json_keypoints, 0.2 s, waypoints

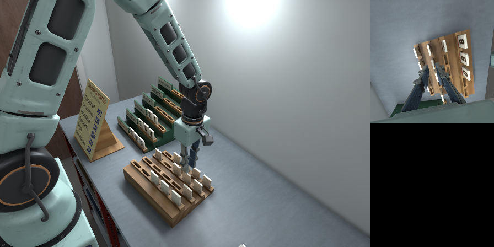R 437 16 969, 0 0 -100, -99 -11 0, 22. Base. Camera 84 -370 1511, 52 62 -58, 78 -62 5
{"arm": {"points": [437.3, 15.7, 1088.8, 458.0, 18.2, 968.7, 416.3, 13.5, 968.8]}, "base": [0.0, 0.0, 0.000]}

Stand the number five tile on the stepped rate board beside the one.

{"arm": {"points": [434.0, 17.1, 1070.8, 454.7, 19.5, 950.7, 412.9, 14.8, 950.8]}, "base": [-0.2, 0.1, 0.000]}
